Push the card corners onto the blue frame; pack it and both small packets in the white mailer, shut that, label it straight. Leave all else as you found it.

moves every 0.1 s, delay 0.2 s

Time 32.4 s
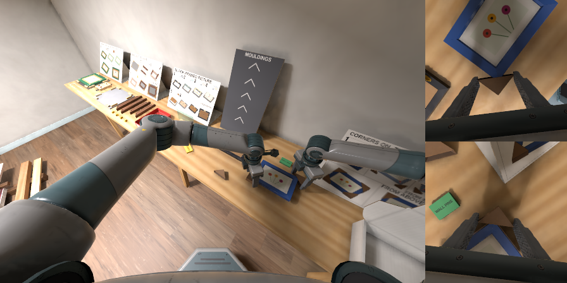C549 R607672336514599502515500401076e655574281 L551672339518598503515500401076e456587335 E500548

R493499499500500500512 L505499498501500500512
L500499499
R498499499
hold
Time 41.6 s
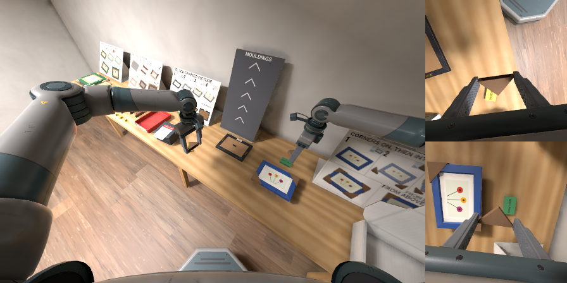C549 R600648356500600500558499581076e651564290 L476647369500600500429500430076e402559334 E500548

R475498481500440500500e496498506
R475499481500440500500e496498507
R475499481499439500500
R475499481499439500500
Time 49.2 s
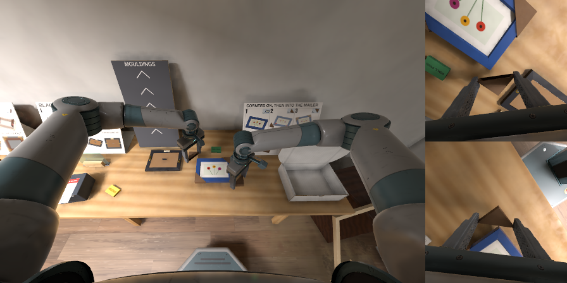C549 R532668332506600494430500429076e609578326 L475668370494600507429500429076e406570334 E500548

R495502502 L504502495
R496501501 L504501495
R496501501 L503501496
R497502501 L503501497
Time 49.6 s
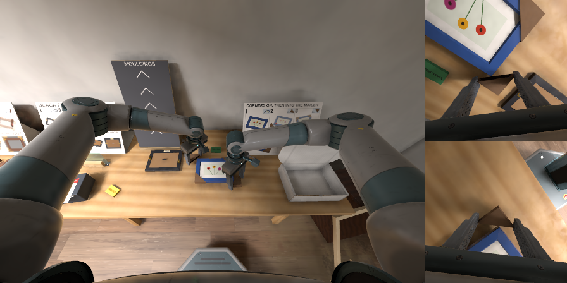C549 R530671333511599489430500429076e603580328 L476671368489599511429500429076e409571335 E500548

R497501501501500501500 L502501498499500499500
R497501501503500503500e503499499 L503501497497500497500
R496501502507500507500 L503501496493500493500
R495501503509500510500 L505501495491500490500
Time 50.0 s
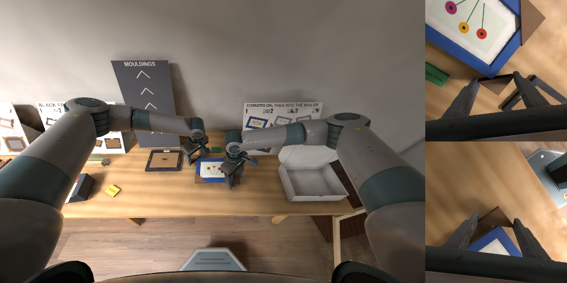C549 R529672334511599489430500429076e602581329 L478672368490599511429500429076e410572335 E500548

R492500505508500509500 L508500494492500491500
R489499506505500506500 L511499492
R487499508 L513498492
R487499508 L513498491
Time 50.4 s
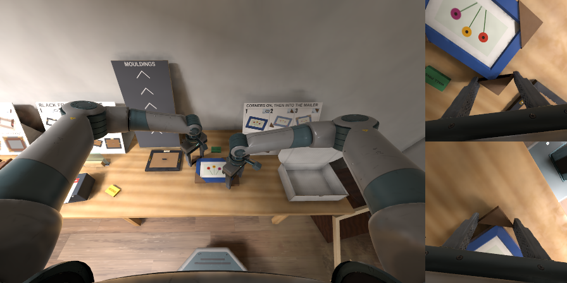C549 R527672335502600498430500429076e607581327 L479672367498600502429500429076e407574334 E500548

R490499505501500500500 L509498493
R494499502501500500512 L505499495500500500512
hold
hold
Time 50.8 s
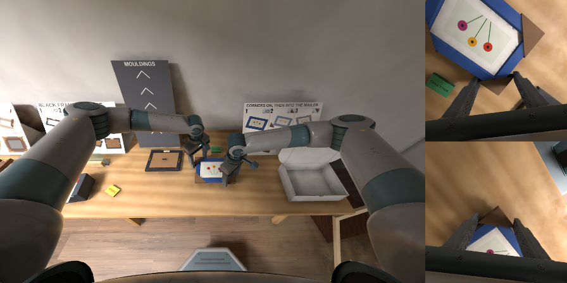C549 R523672338500600500430500429076e604581328 L483672364500600500429500429076e409574334 E500548

L500499499
R500499498
R503499496 L497499502
R506498493 L493499505
R509498491 L491499507
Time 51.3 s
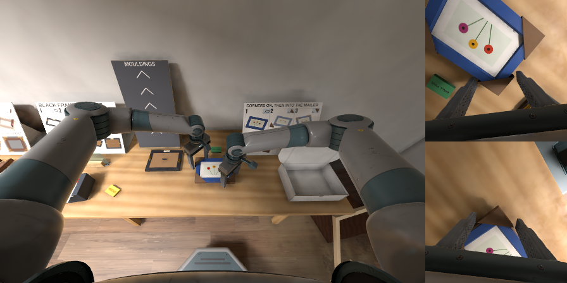C549 R523672338500600500430500429088e604581328 L484672363500600500429500429088e409574334 E500548

R509498491 L491499507
R506499493 L494499504
R503499496
hold
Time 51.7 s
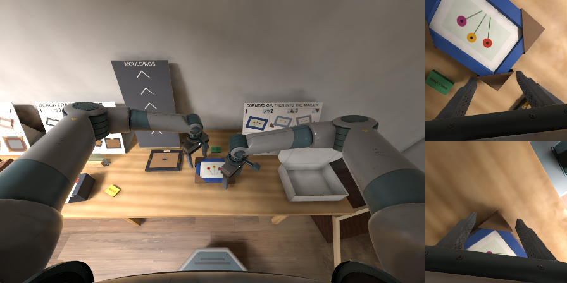C549 R525672336500600501430500429088e606581327 L481672366500600500429500429088e408574334 E500548

hold
R499499500500500500473 L500499498500500500473
R498499501 L502499497
R496499502 L503499496
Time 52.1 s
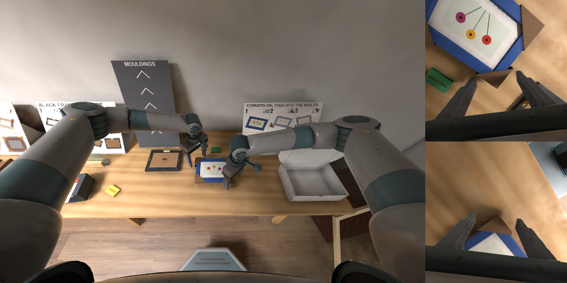C549 R526672335500600500430500429088e607581326 L481672366500600500429500429088e408574334 E500548

R495499502 L505499496
R494499502 L505499496
R494499502 L505499496500500500497
L504499496
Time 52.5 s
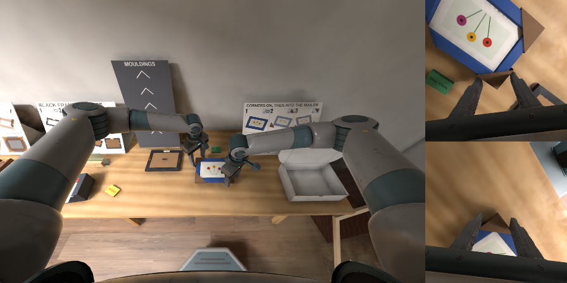C549 R525672336500600500430500429061e606581327 L482672366500600500429500429061e408574334 E500548

R497499501500500500509 L502499497500500500511
R502499498 L498499500
R506499495 L493499502
R508500494 L491499504
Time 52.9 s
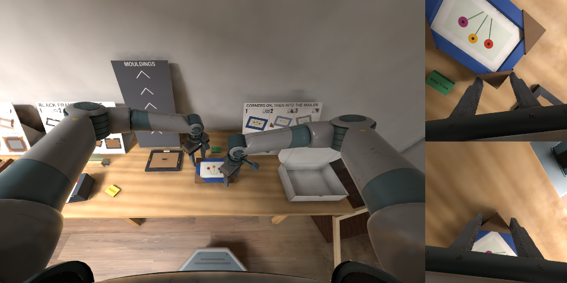C549 R524672336500600500430500429061e605581327 L482672365500600500430500429070e409574334 E500548

hold
hold
hold
hold
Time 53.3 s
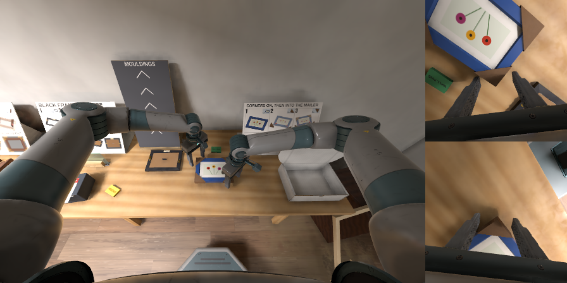C549 R526672335500600500430500429070e607581327 L480672366500600500430500429070e407574334 E500548

hold
L500499499
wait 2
R501489498 L500491499e502493502
R501479498500503500500 L499482500
R501472499500517500500 L495469500
R501472500500533500497 L490460500
R500477501500546500500 L478455500
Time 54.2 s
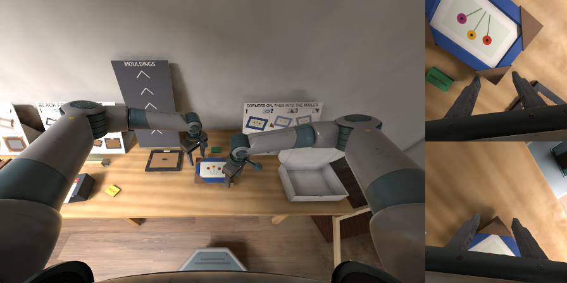C549 R526669335500600500429500429070e608580326 L480670366500600500430500429070e407572334 E500548

R499482503500553500497 L468455499
R499486505500557500500 L459469499
R498488506500558500495 L459486498e470489487
R498489507500558500500 L467501499
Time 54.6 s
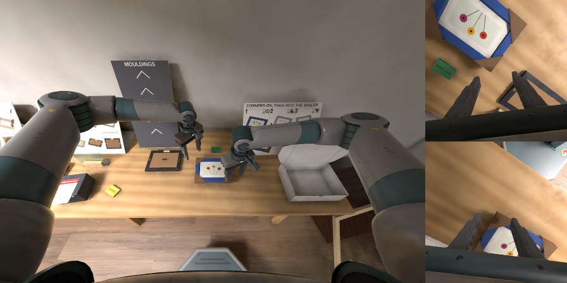C549 R526661336500600500405500469064e609578326 L474656367500600501430500429070e399564332 E500548

R499489507500558500496e497504500 L477508499
R499489508500558500500 L488508499
R499490507500558500496
R498490507500558500500
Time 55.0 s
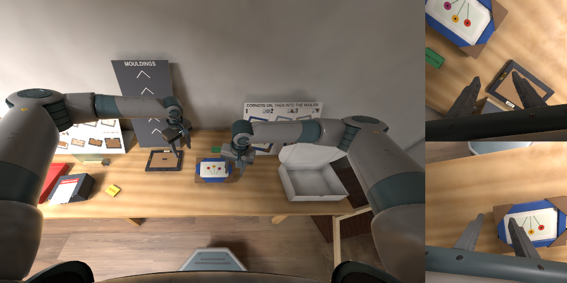C549 R526657338500600500407500537055e610581325 L462653367500600500430500429070e390561328 E500548

R499491508500558500495
R499491509500558499500
R498493509500558499500
R498495508501558500500
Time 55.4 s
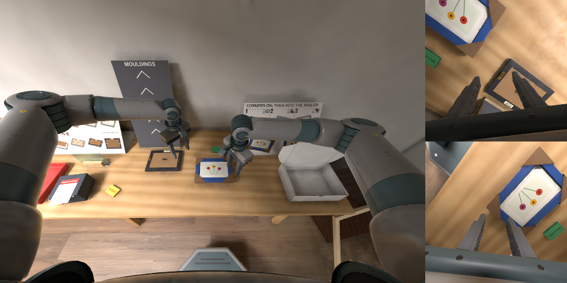C549 R525654341500600500452500588046e609583325 L461655367500600500430500429070e389562327 E500548

R498498509501558500500
R499501509501559500500
R499505508500558500497e494513498
R499507508500558500500
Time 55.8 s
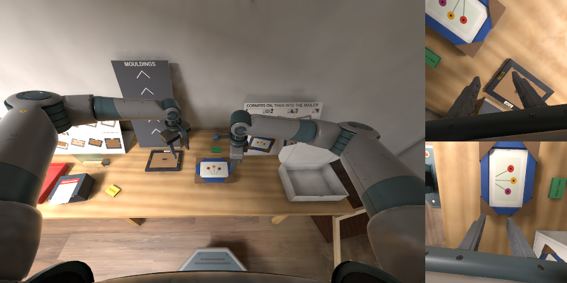C549 R525652345500600500519500598046e607586325 L461655367500600500430500429070e390562327 E500548

R498509509500558500500
R498509508500558500500
R498510508500555500500
R499508506501546500500
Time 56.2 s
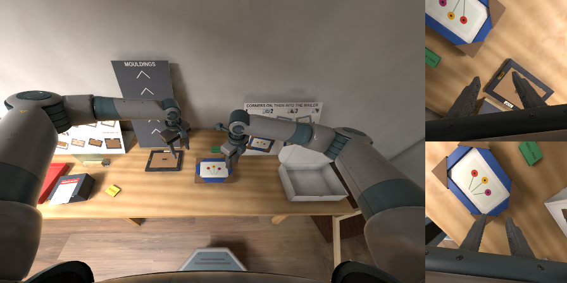C549 R524655348500600500578500563043e605592324 L461655367500600500430500429070e390562327 E500548

R500506505501535500500
R500503502501521500500
hold
hold
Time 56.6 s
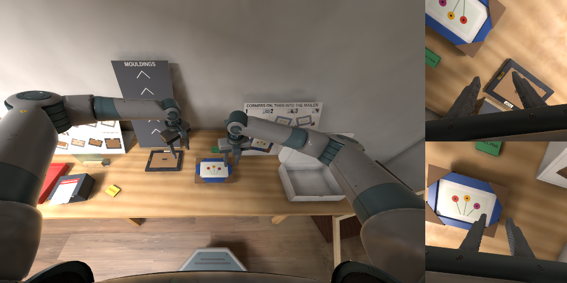C549 R524658351500600500599500510043e603597322 L461655367500600500430500429070e390562327 E500548

R500499499
R500499499500500500500
hold
R500503499
R500510499
R500518499
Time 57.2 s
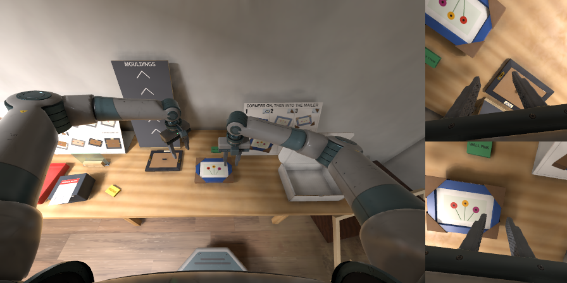C549 R524658351500600500600500501043e603598322 L461655367500600500430500429070e390562327 E500548

R501523499
R501523499
R501520499
R500513499e499504498
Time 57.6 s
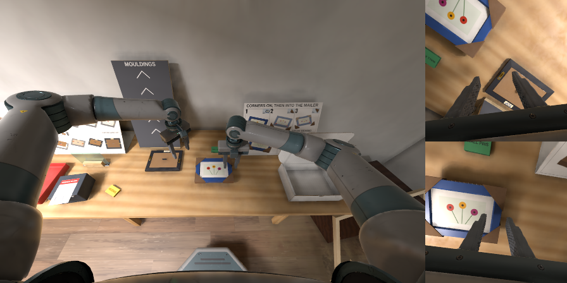C549 R524665351500600500600500501043e603601320 L461655367500600500430500429070e390562327 E500548

R500507498e500501500
hold
R500500499
R500499499500500500467
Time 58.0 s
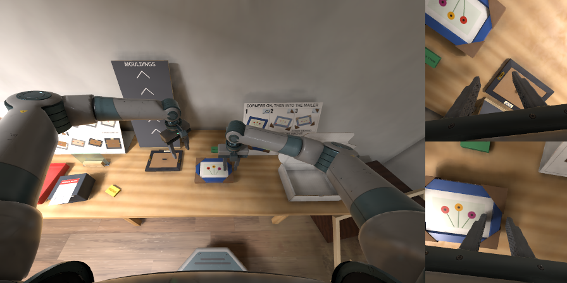C549 R524669351500600500600500501043e603603319 L461655367500600500430500429070e390562327 E500548

hold
hold
hold
hold
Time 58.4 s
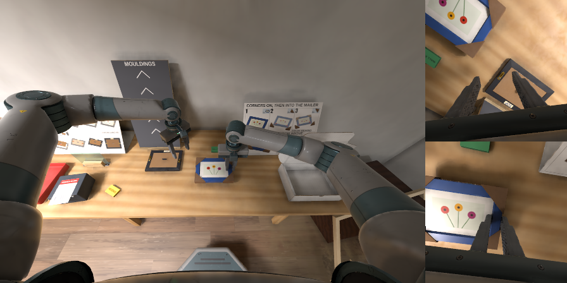C549 R524669351500600500600500501022e603603319 L461655367500600500430500429070e390562327 E500548

hold
R500489499
R501479499
R505465496
R513457491
R527458482
R542464474
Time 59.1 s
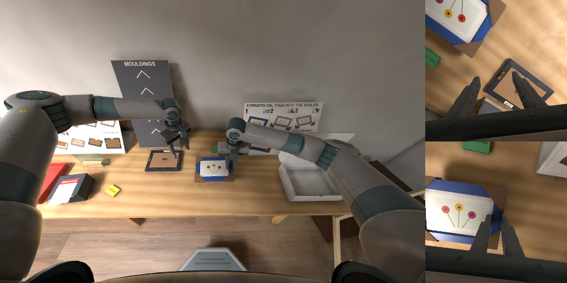C549 R524664351501600500600499501022e603600320 L461655367500600500430500429070e390562327 E500548

R554471467
R560474466500501501500
R563478468e560479462
R566481472e559475458
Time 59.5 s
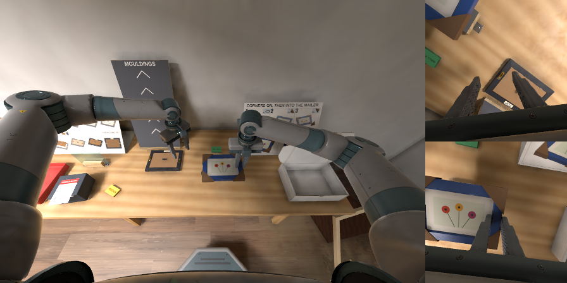C549 R536651343501600501600499502022e616594316 L461655367500600500430500429070e390562327 E500548

R568486477499501500500
R570490482
R571493485
R572495487
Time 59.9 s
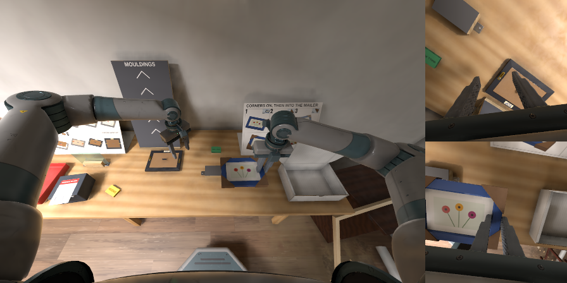C549 R558645334500600501600500501022e636587302 L461655367500600500430500429070e389562328 E500548

R572497489
R572497491500501500500
R572498493
R572499495
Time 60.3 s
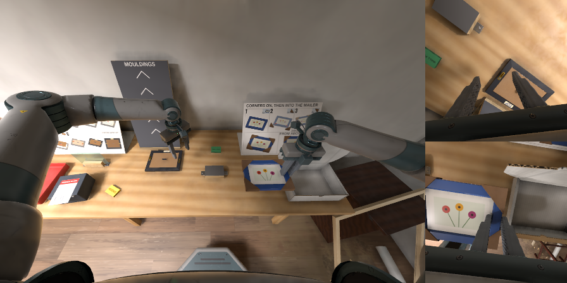C549 R583643330500600500600500500022e653579282 L461655367500600500430500429070e389562328 E500548

R572501498
R571502500
R569504503
R564505505
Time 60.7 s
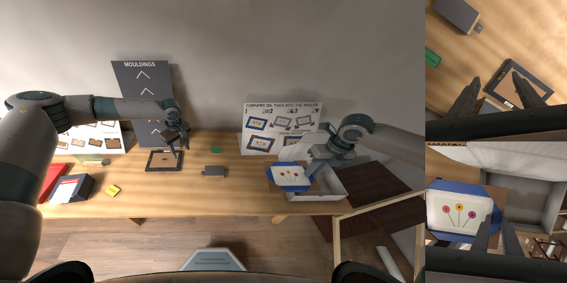C549 R608644328500600500600500500022e663570263 L461655367500600500430500429070e389562328 E500548

R555510510
R545513514
R533515515
R523512514
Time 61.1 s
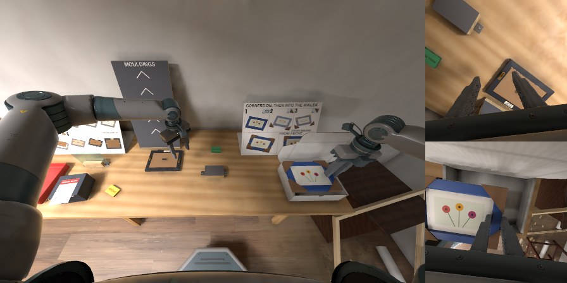C549 R631646330500600500600500500022e665564254 L461655367500600500430500429070e389562328 E500548

R512507509
hold
hold
hold
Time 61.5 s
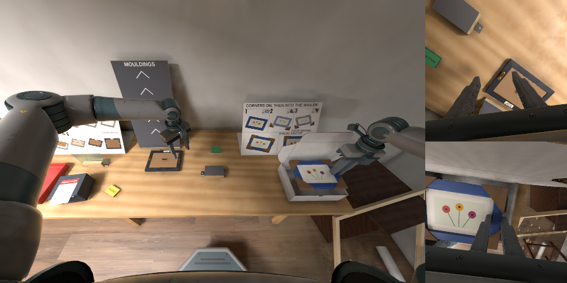C549 R641651335500600500600500500022e665566255 L461655367500600500430500429070e389562328 E500548

hold
hold
R498498499
hold
hold
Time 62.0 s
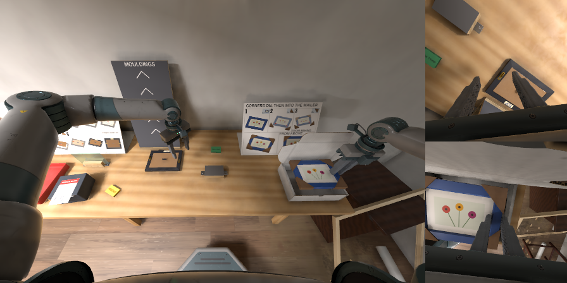C549 R641652335500600500600500500022e665566255 L461655367500600500430500429070e389562328 E500548

R498506500
R498515501500499501500
R498526501
R499532500e496511510
R499535500e496511510
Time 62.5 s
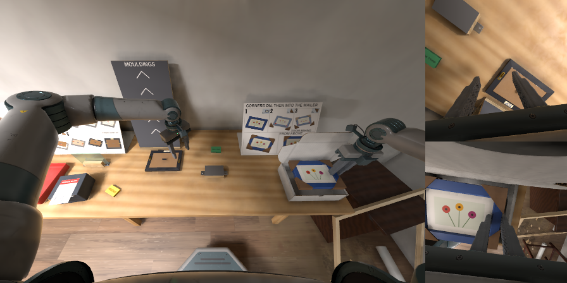C549 R640654336500600500600500500022e665567256 L461655367500600500430500429070e389562328 E500548

R499535500
R499530502
R499526503
R498519503
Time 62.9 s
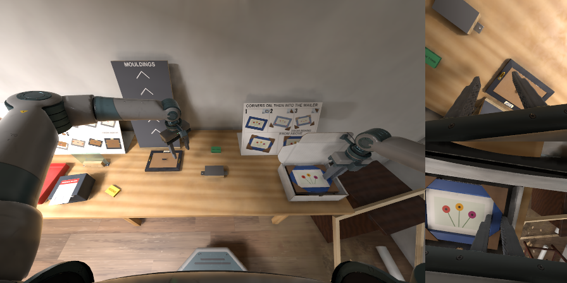C549 R640666336500600500600500500022e663571258 L461655367500600500430500429070e389562328 E500548

R499515501501500500510
R498508500501500500505
hold
R499500499
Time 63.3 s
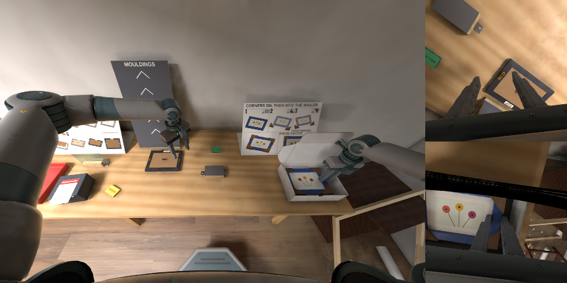C549 R640675337500600500600500500022e662575261 L461655367500600500430500429070e389562328 E500548

hold
hold
hold
hold
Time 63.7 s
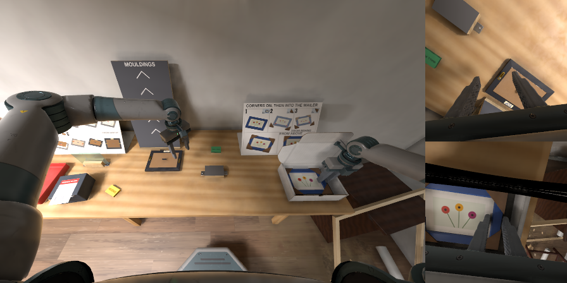C549 R640676337500600500600500500027e662575261 L461655367500600500430500429070e389562328 E500548

R499489499 L493493496500490500500
R499477499 L485486492500479500497
R497459499500498500500 L471484486500464500500
R493447497500496500504 L459487480500453499500
R480443494500490500500 L450493475500446500500e457497470
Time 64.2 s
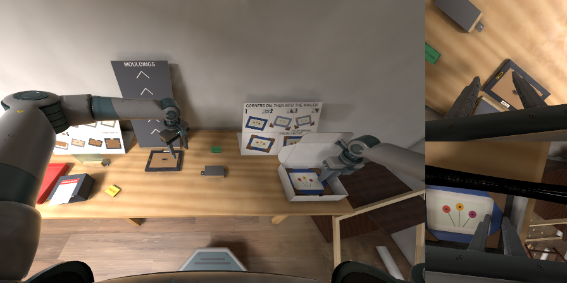C549 R640673337500600500600500500027e662574260 L459653366500600500437500422066e387561326 E500548

R463447490500485500507 L447496473500443500500e457497467
R447462487499482500500 L447499473499442500500e459499465
R436478485499481500504 L447499474499441500496e458500461
R429491485499481500500 L446500474499441500500e459502458
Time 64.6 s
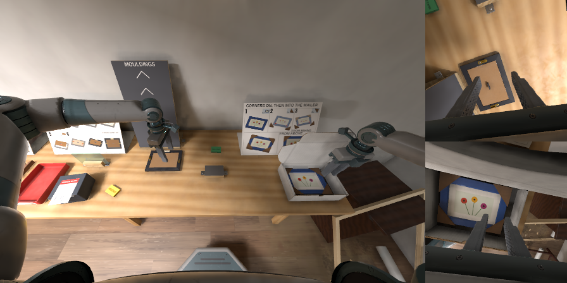C549 R635655336500600501599500510035e664568258 L444650359500600501491501400067e373560317 E500548

R427496486500481500504e489516530 L446500473500441500500e463501456
R426498488500481500500e485518537 L446499473500442500500e465500454
R426499491499481500505 L447499472499442500497e467500454
R426499495499481501500 L446500473499442500500e470501453
